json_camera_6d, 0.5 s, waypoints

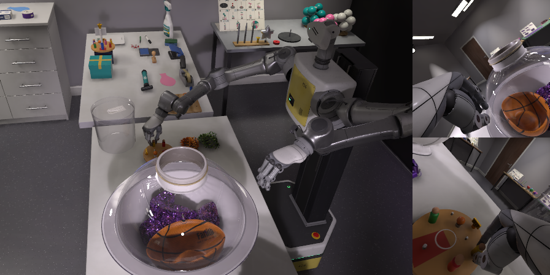R -268 26 1840, -8 81 58, -73 35 -58, 3, tips 16 36 134, 17 62 135, 7 48 68, -11 47 60. L 184 139 1142, -40 84 37, 74 5 67, 8, tips 17 -38 134, 25 -62 136, 7 -63 135, -12 -64 131. Base. Camera 1204, 5 -78 -62
{"right": {"position": [-0.268, 0.026, 1.840], "rotation": [0.678, 0.472, -0.563, -0.731, 0.352, -0.585], "gripper": 0.003, "thumb": [0.016, 0.036, 0.134], "index": [0.017, 0.062, 0.135], "middle": [0.007, 0.048, 0.068], "ring": [-0.011, 0.047, 0.060]}, "left": {"position": [0.184, 0.139, 1.142], "rotation": [-0.544, -0.539, 0.643, 0.739, 0.055, 0.671], "gripper": 0.008, "thumb": [0.017, -0.038, 0.134], "index": [0.025, -0.062, 0.136], "middle": [0.007, -0.063, 0.135], "ring": [-0.012, -0.064, 0.131]}, "base": [0.000, 0.000, 0.000]}

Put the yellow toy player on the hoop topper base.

{"right": {"position": [-0.268, 0.028, 1.842], "rotation": [0.679, 0.471, -0.564, -0.731, 0.353, -0.584], "gripper": 0.015, "thumb": [0.015, 0.027, 0.134], "index": [0.016, 0.073, 0.135], "middle": [0.007, 0.047, 0.071], "ring": [-0.011, 0.046, 0.065]}, "left": {"position": [0.184, 0.139, 1.142], "rotation": [-0.544, -0.538, 0.644, 0.739, 0.055, 0.671], "gripper": 0.008, "thumb": [0.016, -0.038, 0.134], "index": [0.025, -0.063, 0.136], "middle": [0.007, -0.063, 0.135], "ring": [-0.012, -0.064, 0.131]}, "base": [0.000, 0.000, 0.000]}
